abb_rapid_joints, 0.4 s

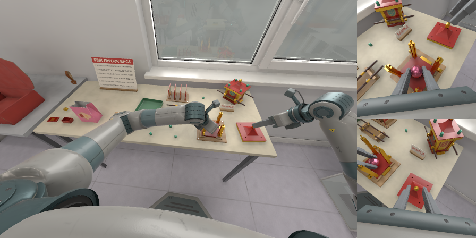R joints 28 52 -13 127 -116 98 13, 553 -335 91, 40 23 -89, 49 -87 0, 40. L joints 55 14 -71 120 -144 89 46, 541 -106 39, 43 -40 -81, -68 -73 0, 40. Torso joints 599. Base. Camera 131 10 569, 63 10 -77, 15 -99 0
T_ROB_R: MoveAbsJ [28.0,51.7,-13.2,127.1,-115.6,98.0,13.2], vmax, fine, tool0;
T_ROB_R: g_MoveTo 40.3;
T_ROB_L: MoveAbsJ [55.3,14.2,-71.3,120.1,-144.1,89.1,46.5], vmax, fine, tool0;
T_ROB_L: g_MoveTo 40.0;
Set_torso [599.0];
Set_base [0.0,0.0,0.0];

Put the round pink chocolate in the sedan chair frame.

T_ROB_L: MoveAbsJ [55.5,14.2,-71.2,120.0,-143.9,89.2,46.4], vmax, fine, tool0;
T_ROB_L: g_MoveTo 55.0;
Set_base [0.0,0.1,0.0];
